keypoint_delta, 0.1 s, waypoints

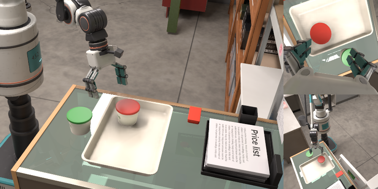R -80 704 1005, 23 95 -23, -72 0 -69, 120. Camera 1771, 3 58 81, 100 -5 0

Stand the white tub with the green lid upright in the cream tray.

R437508479502500494495499501
